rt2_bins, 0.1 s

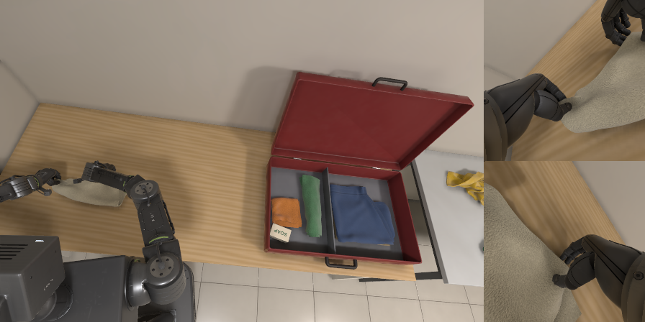R 553 111 815, -21 -2 -98, 97 11 -21, 30, tips 13 19 104, 18 60 105, 4 62 105, -11 60 102, -23 63 92. L 541 300 847, 0 0 -100, -98 21 0, 0, tips 15 -38 101, 13 -51 105, 3 -48 105, -11 -44 102, -23 -45 92. Base. Camera 37 -314 1965, 43 -17 -89, -14 -98 12

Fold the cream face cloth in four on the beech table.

0 127 128 128 128 128 128 182 128 129 129 128 126 128 128 126 128 128 125 128 128 125 128 128 128 128 128 128 128 255 128 128 128 128 128 128 128 128 128 128 128 128 128 128 128 128 128 128
